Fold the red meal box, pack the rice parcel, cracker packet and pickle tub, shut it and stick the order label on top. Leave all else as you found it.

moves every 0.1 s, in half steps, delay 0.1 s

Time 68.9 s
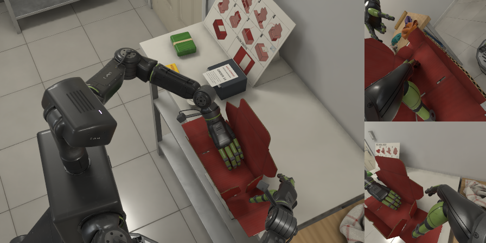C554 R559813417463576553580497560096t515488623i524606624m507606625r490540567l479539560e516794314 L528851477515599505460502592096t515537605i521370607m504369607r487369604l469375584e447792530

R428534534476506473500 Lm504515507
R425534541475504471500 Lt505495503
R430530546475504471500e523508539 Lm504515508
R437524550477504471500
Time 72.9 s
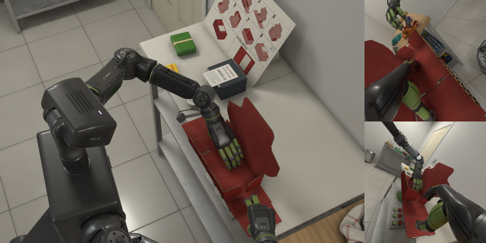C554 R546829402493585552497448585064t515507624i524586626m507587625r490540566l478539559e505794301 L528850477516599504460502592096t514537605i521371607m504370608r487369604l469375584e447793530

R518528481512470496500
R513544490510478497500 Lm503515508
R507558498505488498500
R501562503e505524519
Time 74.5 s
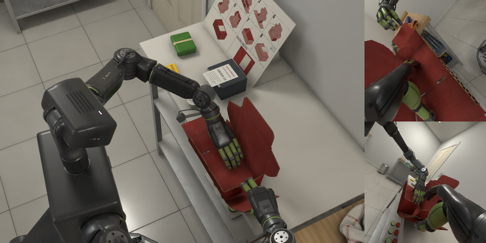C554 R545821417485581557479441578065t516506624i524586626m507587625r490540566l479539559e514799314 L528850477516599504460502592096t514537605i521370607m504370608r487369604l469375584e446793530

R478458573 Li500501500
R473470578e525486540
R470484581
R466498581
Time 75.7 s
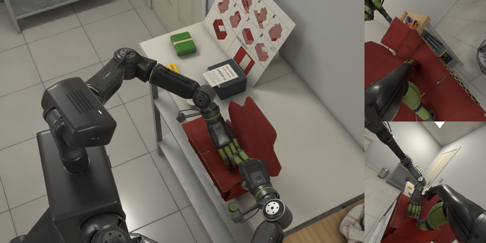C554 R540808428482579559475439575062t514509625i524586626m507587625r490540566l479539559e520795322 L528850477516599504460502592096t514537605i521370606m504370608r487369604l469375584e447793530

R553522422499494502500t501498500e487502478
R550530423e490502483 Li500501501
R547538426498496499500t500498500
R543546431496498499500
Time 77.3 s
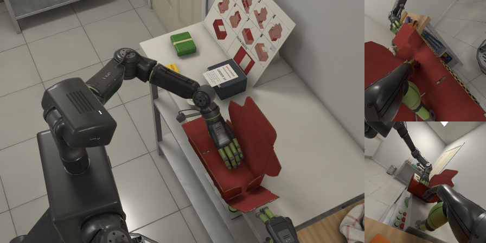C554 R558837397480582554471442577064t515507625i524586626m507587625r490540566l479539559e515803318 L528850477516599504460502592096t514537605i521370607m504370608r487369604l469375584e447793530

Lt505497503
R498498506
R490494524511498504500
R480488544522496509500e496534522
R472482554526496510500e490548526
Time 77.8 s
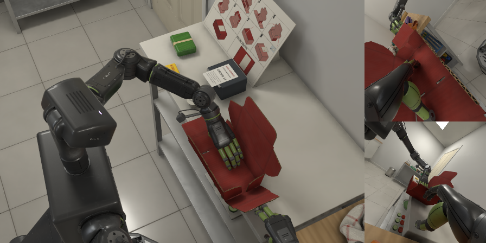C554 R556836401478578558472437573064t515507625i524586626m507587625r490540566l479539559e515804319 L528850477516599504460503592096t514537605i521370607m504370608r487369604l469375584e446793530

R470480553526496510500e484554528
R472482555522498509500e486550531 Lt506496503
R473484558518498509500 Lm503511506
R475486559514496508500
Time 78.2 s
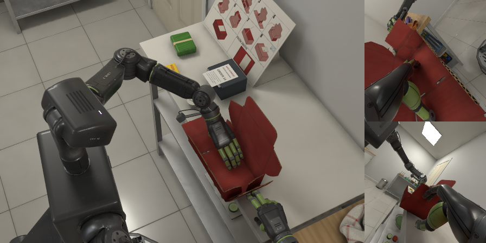C554 R550832411472566570475425561064t515507625i524586626m506586625r490540566l479539559e512814325 L528850477516599504460502592096t514537605i521370607m504370608r487369604l469375584e446793530

R474490561511496504500
R474494561504496501500
R475496559496494499500
R476498559490496494500i500501500
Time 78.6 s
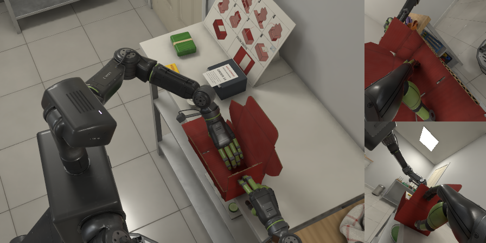C554 R544830425467560573475420554064t515507625i523585626m506587625r490540566l479539559e512819332 L528850477516599504460502592096t514537605i521370607m504370608r487369604l469375584e447793530

R475500557484498492500i501503500e515486517
R483502538e512486507
R494502515494500498500i500501500m500502501e506496502
Ri500499500 Lm504511507
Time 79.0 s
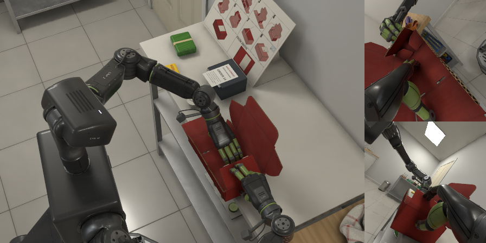C554 R540830434468566568471425560064t515507625i524587626m506585625r490540566l479539559e515817336 L528851477516599504460502592096t514537605i521370607m504370608r487369604l469375584e447793530

hold
Rt500503500i500497500m500496500
R498504506491500496500t500511500i500489500m500488500
R497506507480500492500i500489500 Lm504510507
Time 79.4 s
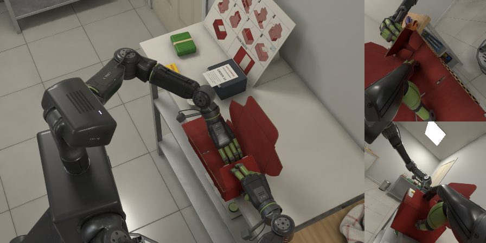C554 R540830434469567567471426561062t515508625i524585626m506586626r490540566l479539559e515817335 L528850477516599504460502592096t514537605i521370607m504370608r487369604l469375584e447793530

R500506506473500487500t500504500i500495500m500497500
R500506506473500487500t500505499i499499499m500497499r500500499
R500508506475500488500t500507499i499497500m500494499r500500498l500500499 Li501501501
R499508508475500488500t500508499i500496500l500500498
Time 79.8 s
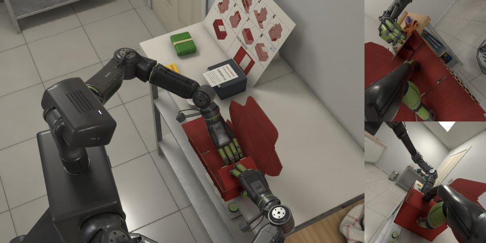C554 R540832434475581553465441573046t515517624i523577625m507580625r490540566l479539559e518812335 L528850477516599504460502592096t514537605i521370607m504369608r487369604l469375584e447793530

R499508508473500487500t500506499i500496500m500493499r500501498l500500498
R497508507473500487500i500496499m499494499r500501498l500500498e519464507 Li500502501m503511506
R496510509473500487500e518464509
R496512509473500487500e516468513
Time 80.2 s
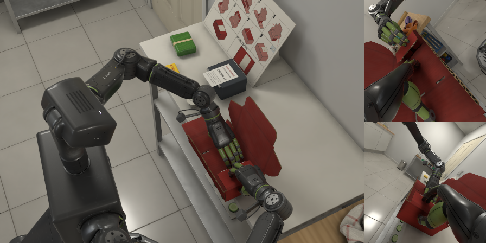C554 R539833435483592537460460583038t515522624i523574625m506576625r490541563l479539557e521805336 L528850477516599504460502592096t514537605i521370607m504370608r487369604l469375584e447793530

R498512510475500488500r500500499e515470517
R498514510474500490500i500499500l500501499
R496518509473500487500r500501498l500501498 Lt506497502
R497522507473500487500t500504500i500499500m500498500r500501498
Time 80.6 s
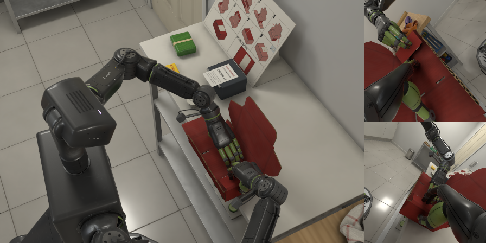C554 R539835435490597521458477588034t515523623i523572625m506573624r490541562l478540556e525798340 L528850477516599504460502592096t514537605i521370607m504370608r487369604l469375584e447793530

R497526507475500488500t500502500r500501498l501500498
R498530506478500491500t500501501i500500501m501500501
R498522506485500494500t500499500l501500500
Rr500499501l500500501
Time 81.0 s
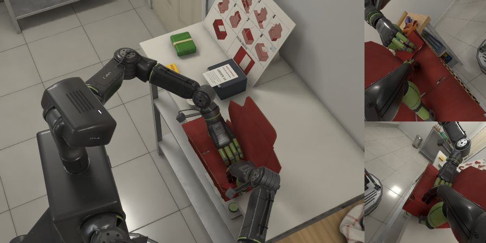C554 R539840436500600502457498590036t515521624i523573625m506573625r490542560l479540554e527794345 L528850477516599504460502592096t514537605i521370607m504370608r487369604l469375584e447793530

Rr500499502l500500502
Rt500501500i500500499r500499503l500499502
Rt500503500i500499499l500499502 Li500501502
R501506498t501507499i500497499m499498499
R501506496i500497500m499498500
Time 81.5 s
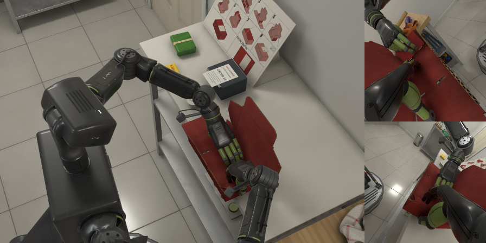C554 R539841436501600500457500590037t515521624i524573625m507574625r490541562l479539556e527794346 L528850477516599504460502592096t514537605i521370607m504370608r487369604l469375584e447793530

R502506494
R505504493t500507499i500496500m500496500
R505504493t500508499i499495499m500495499 Li500502501
R505504493t501509499i499494499m500495499r499500500l501500499 Lt506498502
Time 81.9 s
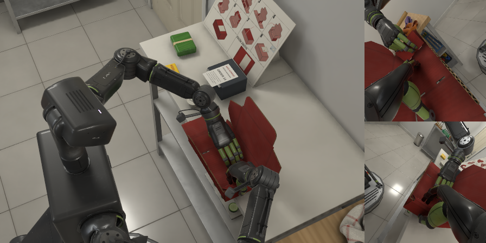C554 R539841435501600500457500590034t515523624i524572625m506573625r490541562l478539557e527794345 L528850477515599504460502592096t514537605i521370607m504369608r487369604l469375584e447793530

R505504493t501510498i499494499m500494499r500500499
R506502491t501511498i500493499m500493498
R506500490t501512497i500493499m500493498l500501499 Lm504511506
R506500490t501513497i500492499m500492498
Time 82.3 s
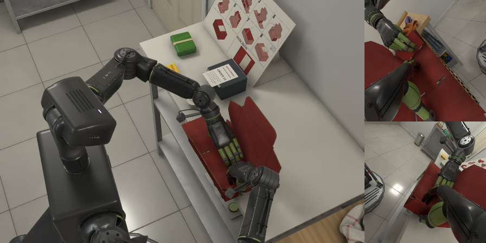C554 R539841435501600500456501590030t515525624i523570625m506571625r490542562l479539556e527794345 L528850477515599504460502592096t514537605i521370607m504369608r487369604l469375584e447793530

R507498488t501514496i499492498m500492498r500499499
R507496488t501515496i499491498m500491498
R506496490503502503500t502515496i499490498m499490497r500499499l500500499
R506494491505502504500t502514496i499488497m499488496r500499499 Li501502501
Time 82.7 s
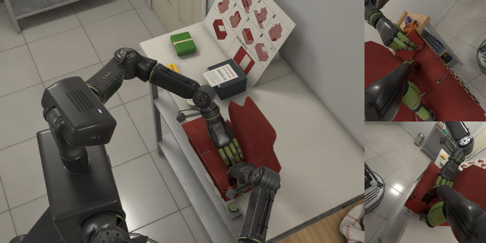C554 R540840434501600500457501590025t515529623i524570625m507570626r490542561l479540555e527793344 L528850477515599504460502592096t514537605i521370607m504369608r487369604l469375584e447792530

R505494493507502505500t502515496i499487497m499487496
R504492495507500505500t502515495i498486496m500486495
R504490495507500505500t502516495i498486496r500500499
R504488495506500502500t502517494i498486496m500486495
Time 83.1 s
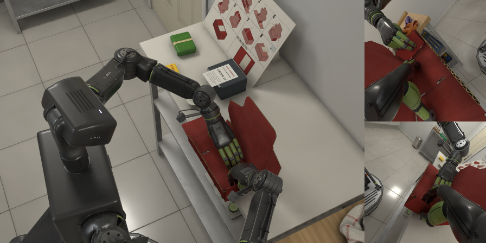C554 R540839433498600504457495590022t515531623i524569625m506569626r490542560l478540554e527795343 L528850477515599504460502592096t515537605i521370607m504370608r487369604l469375584e447792530

R504488495506500502500t502518494i498486496l500501499
R503488497506500502500t502518493i498485496m499485494r500500499 Lt505497502
R503488497506502502500t502521493i498484496m499484494 Li500502500
R503488497507502503500t502522491i499483495
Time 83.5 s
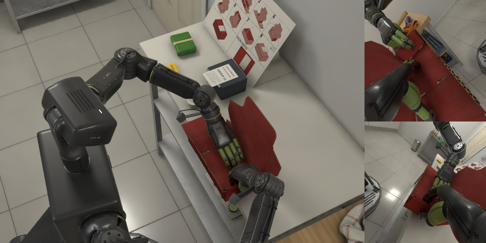C554 R540839433496600508457491590020t515532623i523567625m507568625r490542559l478541553e526796341 L528850477515599504460502592096t515537605i522370607m504370608r487369604l469375584e447792530

R503488497507500503500t503524491i499483495m499483494r500500499l501500499 Li499502501
R503488497506500502500t503525490i498482494m499483493
R503486497506500502500t503526489m499483493r500501499 Lm503510507
R503486497506500502500
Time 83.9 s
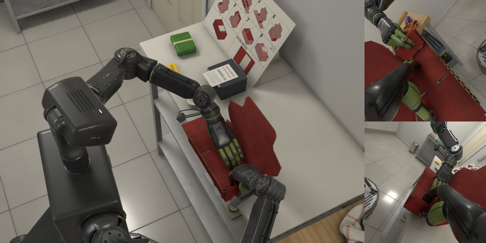C554 R540839433495599512458487590018t515532623i524566625m507566626r490542558l479541553e525797340 L528851477515599504460502592096t515537605i521371607m504370608r487369604l469375584e447792530

Rt503528488i498482494m499482492r500501499
Rt504529487i498481493
R503486499502500501500 Lt505498502i500501501
Rt504531486i497480493m498481491l500501499
Lm502510507
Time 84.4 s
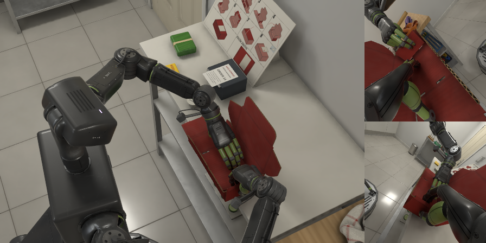C554 R540839433494599513458485589018t516533623i524565625m507566626r490543557l479541552e525798340 L528850477515599504460502592096t515537605i521371607m504369608r487369604l469375584e447792530

Rt504532484m499480490r499500499
hold
R503486499504500501500
Li500501501
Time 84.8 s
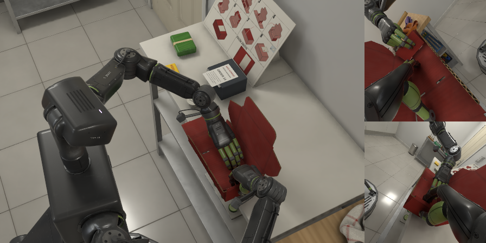C554 R540839433494599514457485589017t516533623i524565625m507565626r490543557l478542551e525798340 L528850477515599504460502592096t514537605i521371607m504369608r487369604l469375584e447792530

R501486498504500501500
R501484498504500501500 Lt505498502i500500501
R503484499506500502500 Lm502510506
hold
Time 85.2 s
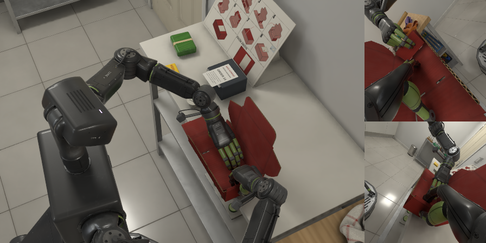C554 R540838433492599515458483589017t516533623i524565625m507565625r489543557l478542551e525798339 L528850477515599504461503592096t514537605i521370607m504370608r487369604l469375584e447792530

hold
R501484498504500501500
hold
R502484501504500501500
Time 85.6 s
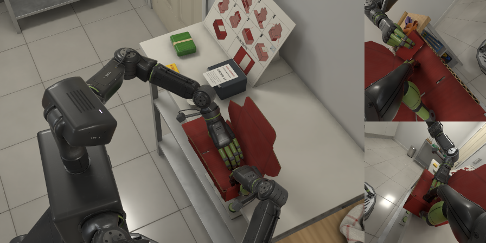C554 R540838433492598517458481589016t516533623i524565625m507565626r489543557l478542551e525799339 L528850477515599504461502592096t514537605i521370607m504370608r487369604l469375584e447792530

hold
R501482498504500500500
R501482498506500500500
hold
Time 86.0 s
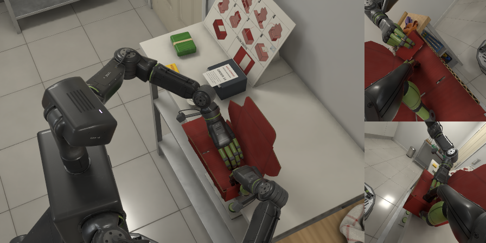C554 R540838433492598518458480589016t516534623i524565625m508565625r489543557l478542551e524799338 L528850477516599504461503592096t514537605i521370607m504370608r487369604l469375584e447792530

R502484501
hold
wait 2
R502484501504500501500 Li501501500
hold
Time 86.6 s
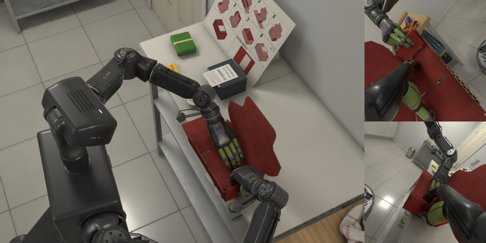C554 R540838433491598519458479588016t516533623i524565625m508565625r489543557l478542551e524800338 L528850477516599504461503592096t514537605i521370607m504370608r487369604l469375584e447793530

R500482500504500501500
R502482501506500502500 Lm502510506
hold
hold
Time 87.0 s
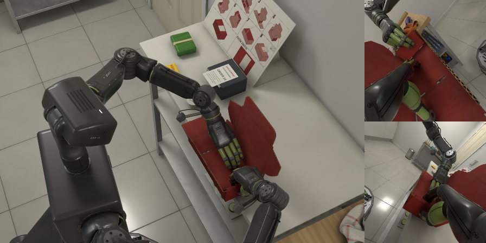C554 R540838433490597521458477588016t516533623i524565625m508565625r489543557l478542551e524800338 L528850477516599504461503592096t514537605i521370607m504370608r487369604l469375584e447793530

hold
R502482501504500501500 Lt504498502
R502482501506500502500
hold
hold
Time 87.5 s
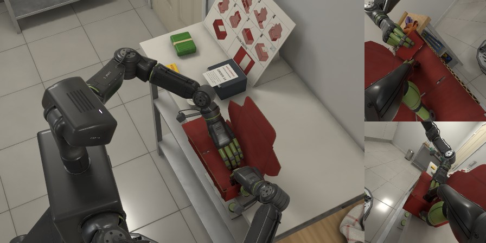C554 R540838433489597522459475588016t516533623i524565625m508565625r489543557l478542551e524801338 L528850477516599504460503592096t514537605i521370607m504370608r487369604l469375584e447793530

R502482501506500502500t505531485i497480492r500501499l500500499
hold
hold
R499492504495500496500t503524490i498485495m498485493
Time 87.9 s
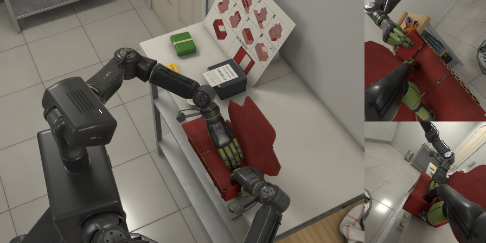C554 R540838433488597523459474587016t516533623i524564625m508564625r490543556l478542551e523801337 L528850477516599504460503592096t514537605i521370607m504370608r487369604l469375584e446793530

R497500507490500494500t501509498i499495499m499495498e509482510
R496504509488500493500t500499500i500501500m500501500e511480515
R496510509486500492500t500498499i500504500m501504500
R496516509483500493500t500497499i500506500m501506500
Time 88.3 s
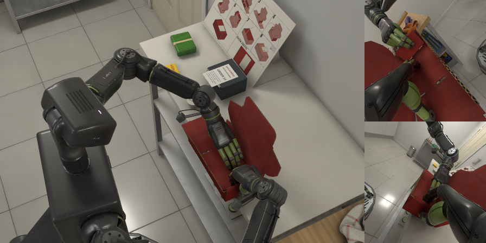C554 R540838434493598516458483589020t516529624i524565625m507565625r490543556l478542551e525798339 L528851477516599504460502592096t514537605i521370607m504370608r487369604l469375584e447793530

R496520509483500493500t500495500i500506500m500506500r500500503l501498503 Lt506498502
R498516510484500492500t500495500i500505500m499504500r500498506l501498505
R498514506484500492500t500497501m498502500r500497508l500499504 Li500500501
R499516504483500493500t499500500i500501500r500497510l501499507
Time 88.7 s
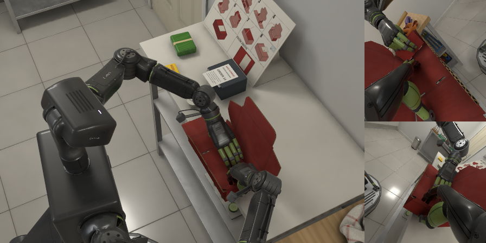C554 R539841435499600504457496590033t516523624i524572625m507572625r490542558l478540554e526795343 L528851477516599504460502592096t514537605i521370607m504370608r487369604l469375584e447793530

R499518504484500496500t500507499i499496499m499496499r500498507l501499504
R500516500490500498500t500509498i499495499r500500504l501500502
R503512499496500500500t501510498i500495499m500496499r500500499l500501498
Rt501511498r500500498
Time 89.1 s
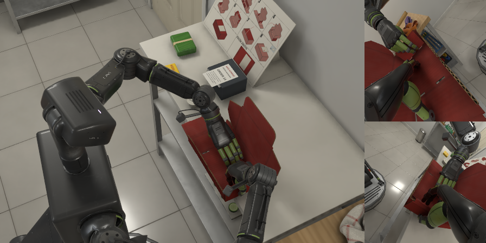C554 R539842435504600496457505590031t515524624i523570625m506570624r490541563l479539558e528793347 L528851477515599504460502592096t514537605i520370607m503369608r487369604l469375584e447793530

R503508499t501511498i500497500m500498500r500500498l500500498 Li501501500m504510506
Rt501513498m500498500l501500498
Rt501514498i499497500m500497500 Lt507498502
R503506497t501515497i499496499m500497499 Li501501501m504510507
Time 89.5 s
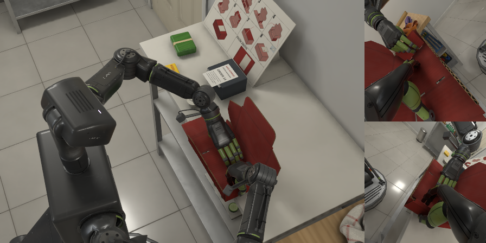C554 R539842435504600495457506590028t515525624i523568625m506568624r490543562l479540556e528793347 L528851477515599504460502592096t514537605i521370607m504369608r487369604l469375584e447793530

Rt501515496
Rt502516496i500496499m500497499 Li501501501
R503506497t502517495i500496499m500497499
Rt502518495i500495499m500496499
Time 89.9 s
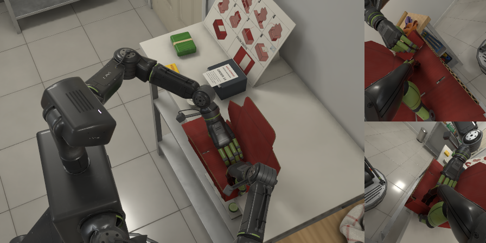C554 R539842435504600495456507590026t515526624i523567625m506567624r490543562l479540555e528793347 L528850477516599504460502592096t514537605i521370607m504369608r487369604l469375584e447793530

R504506495t502519495l500500499
Rt502520495i499495499r500499499
R504506495t502521494i499495499m500496499 L486542507
Rt502522493i499494498m500496498
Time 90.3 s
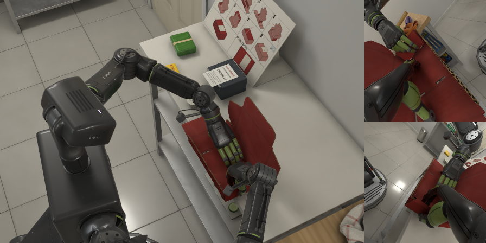C554 R539842435504600494456507590024t515527624i523566625m506566624r490544562l479540554e528793347 L528850477516599504460502592096t514537605i521370607m504369608r487369604l469375584e447793530

Rt502522493m500495498r500499499l500501499
Rt502523492i500493498 Lm503510506
Rt502524492m500495498
Rt503525491i499493498m500494498r500499499
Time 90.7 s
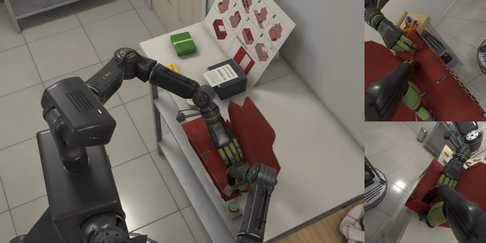C554 R539842435504600494456507590022t515528624i523565624m506565624r489545562l478541554e528793347 L528850477516599504460502592096t514537605i521370607m504369608r487369604l469375584e447793530

Rt503526491
R504504495508502507500t503527490i499492497l500500499
R504502495512502509500m499493497r500499499
R505502493514504508500t503529489i499492497
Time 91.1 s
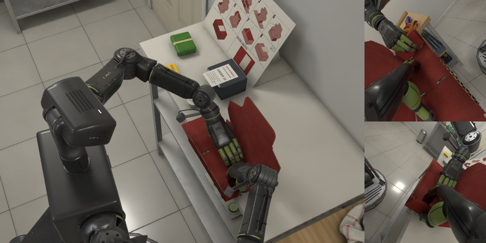C554 R539842434502600497456504590021t515528624i523564624m506564624r489546562l478541553e528793346 L528850477516599504460502592096t514537605i521370607m504369608r487369604l469375584e447793530

R507500494514504508500t504530488i499492498r500499499
R507500494515504510500t504531487m500494498
R507500494515504510500t504532487i499492498l501501499
R507500494513504510500t504533486i499492497m500494498
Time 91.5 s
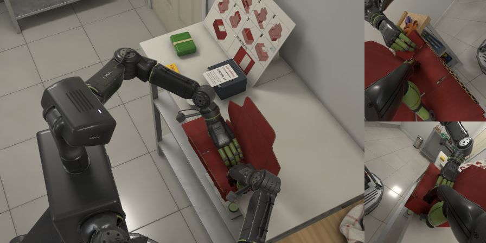C554 R539842434499600503456497590019t515528624i523563624m506562623r489548563l478541553e527795344 L528850477516599504460502592096t514537605i521370607m504369608r487369604l469375584e447793530

R507500494512504507500t505534485i499491497
R507500492512504507500t505536484l500500499
R507498492513504510500t505536483r501497497
R507498492513506510500
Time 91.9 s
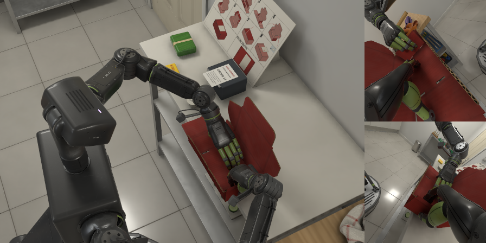C554 R539841434497599510455490589018t515528624i522562623m506562623r489549564l479542552e526797342 L528850477516599504460502592096t514537605i521370607m504369608r487369604l469375584e447793530

R507498492513506510500
R507496492513506510500
R508496490513506510500
R508496490514506508500
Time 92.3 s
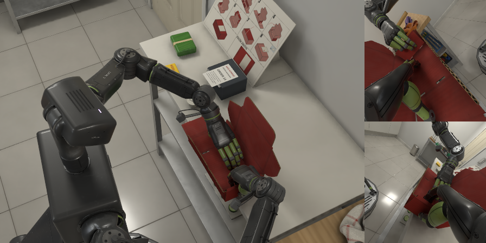C554 R539841434494599514455485588018t514528624i522561623m506561623r489550565l479542551e525799341 L528850477516599504460502592096t514537605i521370607m504369608r487369604l469375584e447793530

R508496490514506508500 Lm503511505
R510494491513508510500e493508480
R511494489513508510500t505537483
Li500502501m503511506
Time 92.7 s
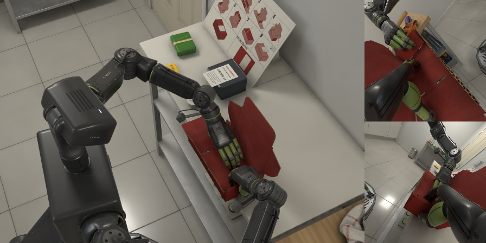C554 R539841434491598519455479587018t514527624i522561623m506560623r489551566l479542551e524800340 L528851477515599504460502592096t514537605i521370607m504369607r487369604l469375584e447793530

Rm500497499
Lm503511507
hold
R510496491t504529489i500495498m500498499r500498498 Lt504494506i500507506m502512509r500506505l501504505
R507496492503508503500t501511497i500498499m500499499r500499499 Lt502487511i500512510m500514511r500512510l502509510
R506496496496508500500t500499500i500501500m500501500r500499500 Lt501487511m500513511r500512510
R504496500490506498500t500496500i500503500m500503500r500499500 Li500515510m501514510r500512508l501510509
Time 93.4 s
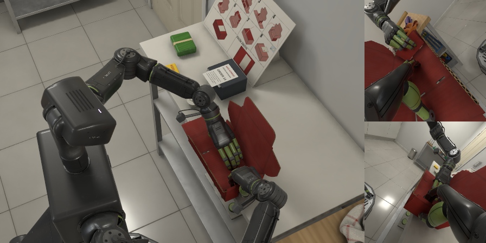C554 R539841434492598519455480587019t514528624i523562623m506561623r488552567l479542551e524800339 L528850477516599504460503592096t513537606i521371609m504370609r487375609l470379588e447793530

R502498501489504496500t500495500i500503500m500503500 L490540509504500510500i501511508m501516511r500506504l501504504
R501500503487504495500 L490514509503498519500i501511507m501517510r500505503l500504503
R500500504487502495500 L491484505502494529500t503496504i501513507m501512506
R498500506485500494500 L491458501505488530500t503503497i501512507m502516507e528468494
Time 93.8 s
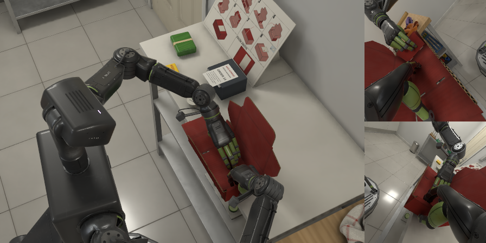C554 R540840434496599509457490590027t514523624i523566624m506566623r488551567l479542551e526797341 L527849477512599503460502591096t512533610i520375613m502370614r487383616l472388596e447792530

R496500505486502492500i499499500 L491436494510484523500t501498501i500506503m501509502e525454497
L490430487513478516500t501483509i500510504m500507502e523454496
R494496498498500499500t501504500i501504501m500502501r502489499l500498508 L490440483516474513500t501469514i500517505m500509502e521454495
R497498497t502511499i501501501m500500501r502490498l500498507 L491456484517472511500t500497502i500499500m500501502
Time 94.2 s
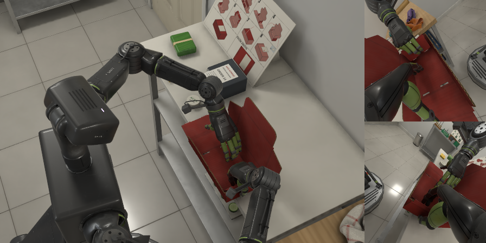C554 R540841435500600500458500591029t514521624i522566624m506566623r488551567l479542551e527793344 L525838477494599508449490586096t515527615i521388620m504385619r487386618l471389597e451784530

Rt502517497i501497500m500496500r501494496l500499503 L493468484513470510500t500503499
Ri500495499m500494498l501501498 L492480482512468509500t502509497
Rt500510498i500495499m500494499r500500497 L490488481510468506500m500499500
Rt498504499i500497500m500498500r500500497l501501498 L490492481509466506500t499500500
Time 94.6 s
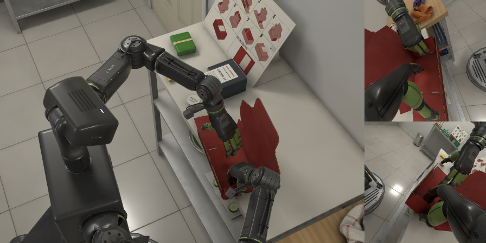C554 R540841435500600500457500590020t517530623i523567625m506564624r490543564l479540556e527794344 L523831474484597516433477570096t516519619i521388621m504387622r487386618l471389597e455777528

Rt497501500i500498500m500500501l500500498 L490492481506466507500
Rt497500500i500499500m500501501r500500497l500500498 L490494481504466506500
Rt497500500i501500500m500502501 L490496481502466505500
Rt498499500r500499498l500500501 L489496478500466504500
